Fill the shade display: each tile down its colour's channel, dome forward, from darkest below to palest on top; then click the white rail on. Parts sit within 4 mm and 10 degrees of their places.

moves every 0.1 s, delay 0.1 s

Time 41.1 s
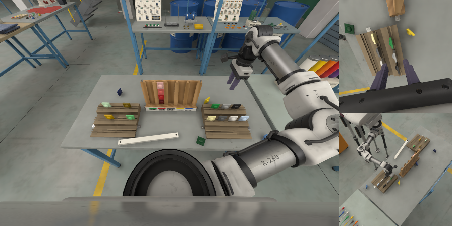C554 R582602363500600500500500600036e582556273 E500554

R546530495
R541535496
R531540496
R521542497
R512534499
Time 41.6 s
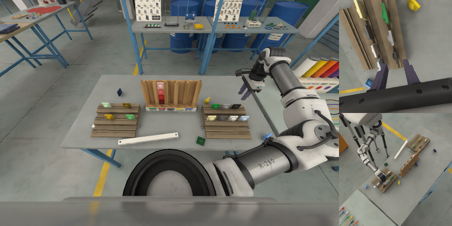C554 R601621361500600500500500600036e583566272 E500554

R505523500
R501512500
R500504500500499500500
hold
hold
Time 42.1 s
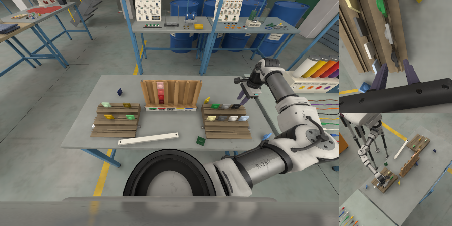C554 R602628361500600500499500600036e583570272 E500554

R499507501500501500500
R499514501501502500500
R500518501
R500517500500501500464
R500511500
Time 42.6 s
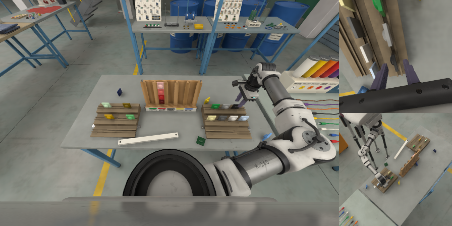C554 R602634362500600500501500600036e583573272 E500554

R500505500
hold
hold
R500500500
hold
